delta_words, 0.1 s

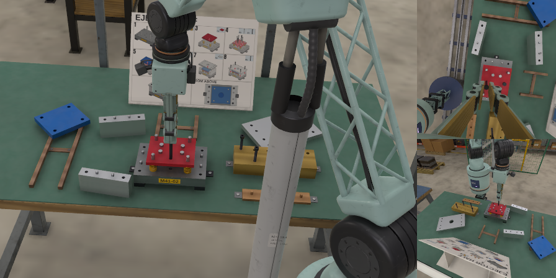R -56 899 1135, 0 100 0, 3 0 100, 13. Base. Camera 1069, 3 63 78, 100 -5 0

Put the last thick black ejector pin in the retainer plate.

R down 2 close 7 B500500500
